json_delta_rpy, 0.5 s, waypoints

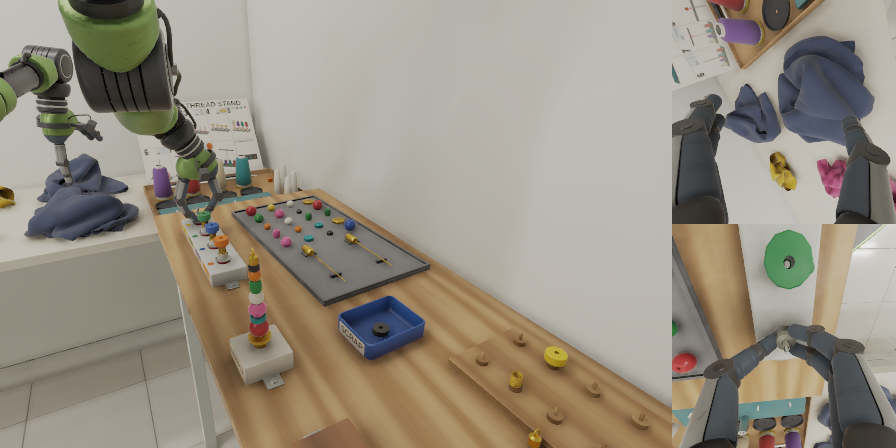R 524 107 53, -7 5 -100, -84 54 9, 11, tips 0 -15 145, 12 13 145, -12 13 146. L 520 467 148, 49 27 -83, -80 -25 -55, 126, tips 0 75 145, 12 -74 147, -12 -74 147. Base. Camera -157 -542 419, 84 37 -40, 41 -91 1

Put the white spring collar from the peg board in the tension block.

{"right": {"position": {"x": 0.1, "y": -0.4, "z": 6.7}, "rotation": {"roll": 0.1, "pitch": 0.0, "yaw": -0.3}, "grip": 0.15, "thumb": {"thumb_x": 0.0, "thumb_y": -3.2, "thumb_z": 0.3}, "index": {"index_x": 0.0, "index_y": 4.3, "index_z": 0.4}, "middle": {"middle_x": 0.0, "middle_y": 4.5, "middle_z": 0.2}}, "left": {"position": {"x": 0.1, "y": 0.0, "z": 0.0}, "rotation": {"roll": 0.1, "pitch": -0.1, "yaw": 0.0}}, "base": {"forward": -0.2, "left": -0.1, "turn_left": 0.0}}
